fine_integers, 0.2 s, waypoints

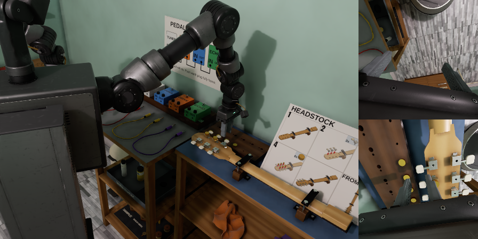R 179 -701 111, 0 0 -100, -47 88 0, 31. L 454 -52 211, 0 0 -100, 0 100 0, 110. Base. Camera -745 -138 829, 79 -30 -53, -33 -94 3
17876,-70083,11110,7558,-30492,-17,3093,45375,-5197,21063,10,-31408,-14,11000,0,0,0

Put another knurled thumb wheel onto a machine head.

17430,-72318,10326,14749,-27732,-26,3093,45368,-5146,21137,10,-31410,-7,11000,20,8,-2
